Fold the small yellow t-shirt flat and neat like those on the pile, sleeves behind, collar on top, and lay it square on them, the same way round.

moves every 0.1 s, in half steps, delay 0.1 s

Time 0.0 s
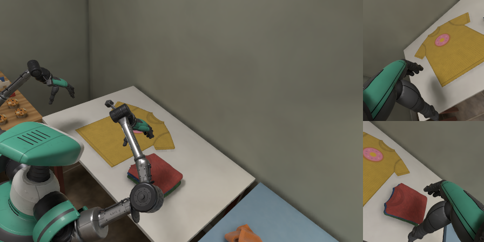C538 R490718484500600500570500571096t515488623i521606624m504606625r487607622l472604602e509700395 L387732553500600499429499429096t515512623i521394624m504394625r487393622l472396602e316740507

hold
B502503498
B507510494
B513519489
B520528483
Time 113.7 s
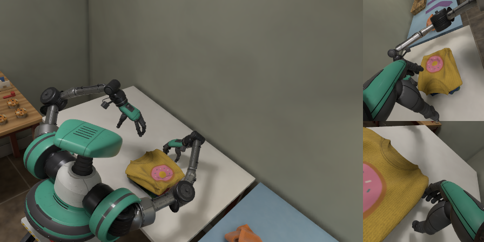C538 R537784528494600494416498554057t515511625i521582625m504583625r488584622l472586610e547750441 L481729508499600500404500529096t515513623i521396625m504394626r488393622l472397603e386720534

R488490486
R488490486
R486490486
R488494484
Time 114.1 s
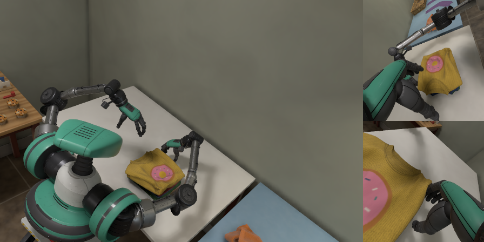C538 R535782526494600494416498554057t515511625i521582625m504583625r488584622l472586610e549751438 L481729508499600500404500529096t515513623i521396625m504394626r488393622l472397603e386720534

R490496486i500501501
R490498486
R490498486
R488498486
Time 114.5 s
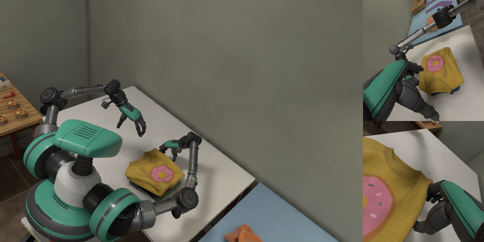C538 R532781523494600494416498554058t515511625i521584626m504583625r488584622l472586610e550752435 L481729508499600500404500529096t515513623i521396625m504394626r488393622l472397603e386720534

R488498486
R490498486
R490498488i501499499
R492498492
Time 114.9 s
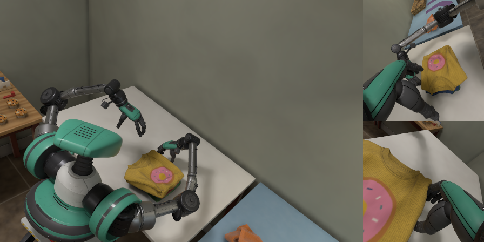C538 R530780520494600494416498554058t515511625i521584626m504583625r488584622l472586610e552753432 L481729508499600500404500529096t515513623i521396625m504394626r488393622l472397603e386720534

Ri501499499
hold
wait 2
Ri500499501
L500502494500502498500t500494502i500505501m500505500r500506500l500505503
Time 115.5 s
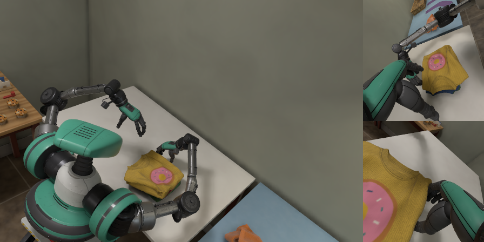C538 R529780519493600494416498554057t515511625i521583625m504583625r488584622l472586610e552753431 L481729508499600500404500529096t515513623i521396625m504394626r488393622l472397603e386720534

L500508484502506498500t500489502i500511501m500511500r500511500l500509505
L500516474502510500500t500489501i500509500m500511500r500511500l500510505
L502520470502512500500t500489500i500506499m500511500r500511500l500510504
L502522466500514500500t500491500i500507499m500511500r500511500l500509502
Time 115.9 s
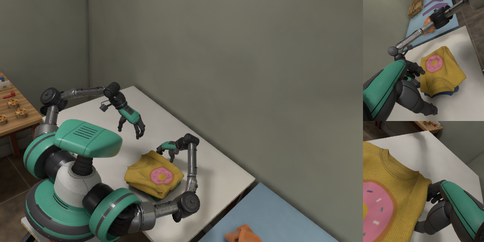C538 R529780519493600494416498554057t515511625i521582626m504583625r488584622l472586610e552753431 L481731504500600501406500534079t515501625i521408626m504405626r488405622l472407608e386720534

Ri499500500 L502526464500514498500t500490500i500509500m500510500r500510500l500505501
L502528460502516498500t500490500i500504500m500502500r500504500
L504530460502518498500t500501500i500499500m500501500l500496499
Ri501500500 L504534458502518500500t500499500i500501500m500502500r500501500l499497498
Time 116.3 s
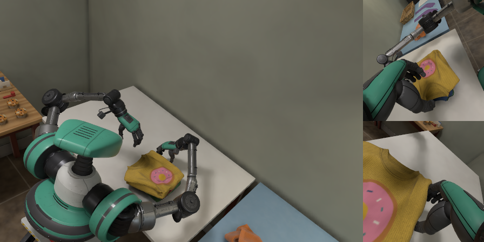C538 R529780519493600494416498554057t515511625i520582626m504583625r488584622l472586610e552753431 L481737496502600502411500545059t515489625i521415626m504414626r488415622l473417611e387722535

L504538458502518500500t500489499i500507499m500505499l499499499e512508504
L504538458502518498500t500500499i500500499m500502500l500497499e510504502
L504538456502520498500t500494500i500503500m500502500l500500499
L504542456502520498500t500505500i500498500m500499500l500501500
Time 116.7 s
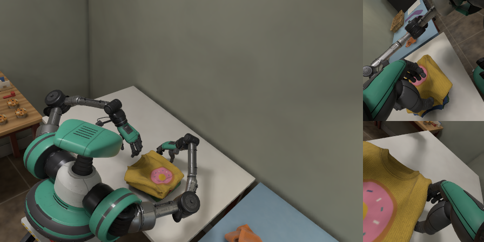C538 R529780519493600494416498554057t515511625i521583626m504583625r488584622l472586610e552753431 L482745487503600503417500556054t515486624i521417625m504418625r488416622l472413609e390724535

L506544458502518498500
L506544458502518498500
L506544456502518500500
Ri500500499 L508544454502518500500
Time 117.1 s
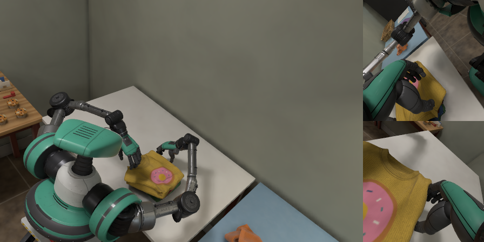C538 R529780519493600494416498554057t515511625i521583626m504583625r488584622l472586610e552753431 L483755478504600505426500568057t515489624i521417625m504417625r488416622l472414609e394727536

L508544456502516498500
Ri500501500 L506546460502516498500
L506546464502516500500e528510502
L506546472502516500500
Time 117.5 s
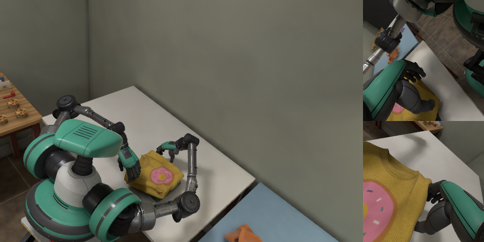C538 R529780519493600494416498554057t515511625i521583625m504583625r488584622l472586610e552753431 L484765469505600506435499576057t515489624i521417625m504417625r488416622l472414609e401730537

L506548480502514498500
Ri500499500 L504550486500510498500
L504550492
L504548496500502500500
